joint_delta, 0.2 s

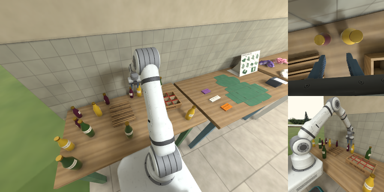R joints 7 39 89 -1 41 1, 693 -76 174, 19 -3 -98, -13 -99 0, 46. Torso joints 536. Base. Camera -1 119 769, 65 -27 -71, -39 -92 0

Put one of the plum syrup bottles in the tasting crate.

R474545414496540528500
